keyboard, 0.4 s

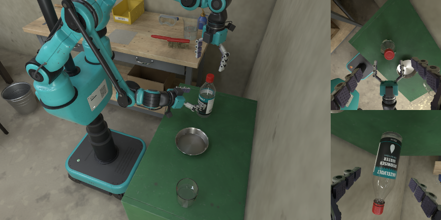R 145 710 738, 79 42 45, -49 0 87, 116. L 185 541 773, 0 100 0, 66 0 -76, 116. Camera 847, 0 73 68, 100 0 0

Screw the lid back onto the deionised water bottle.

R> a9 r6 s6 x1 L> a5 r6 w3
